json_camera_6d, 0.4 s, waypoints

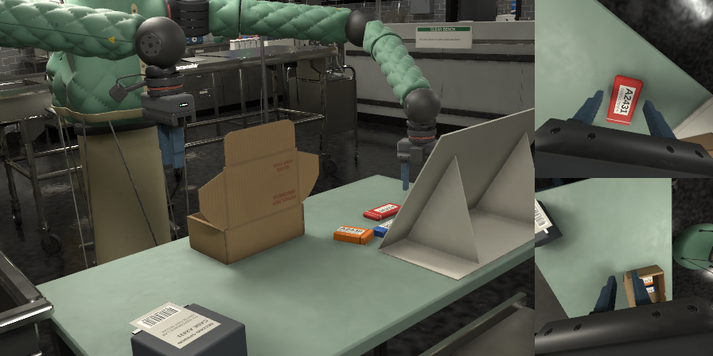R -172 -34 1069, 5 95 30, -64 -19 74, 26. L 392 23 1492, 7 96 28, 85 9 -51, 70. Base. Camera 504, -6 -96 -28
{"right": {"position": [-0.172, -0.034, 1.069], "rotation": [-0.768, 0.229, -0.598, -0.638, -0.194, 0.745], "gripper": 0.026}, "left": {"position": [0.392, 0.023, 1.492], "rotation": [0.515, -0.277, 0.811, 0.855, 0.092, -0.511], "gripper": 0.070}, "base": [0.000, 0.000, 0.000]}

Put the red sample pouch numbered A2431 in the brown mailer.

{"right": {"position": [-0.172, -0.033, 1.069], "rotation": [-0.768, 0.230, -0.598, -0.638, -0.193, 0.745], "gripper": 0.026}, "left": {"position": [0.393, 0.038, 1.496], "rotation": [0.519, -0.276, 0.809, 0.852, 0.094, -0.515], "gripper": 0.070}, "base": [0.000, 0.000, 0.000]}
